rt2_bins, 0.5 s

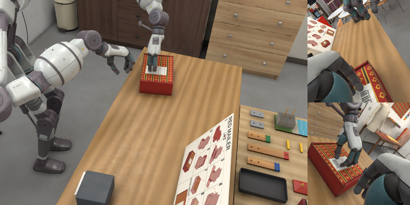R 522 -195 193, 16 7 -98, 89 42 18, 24, tips 22 36 153, 30 80 155, 6 80 154. L 670 -25 111, 1 0 -100, 1 100 0, 27, tips 21 -34 153, 29 -82 155, 6 -82 154. Base. Camera 629 -1381 1050, 4 75 -66, 100 2 8

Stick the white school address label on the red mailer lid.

0 128 128 128 128 128 128 203 128 128 128 128 128 128 128 128 128 124 128 114 128 128 128 195 128 128 128 129 128 127 128 128 128 128 128 128
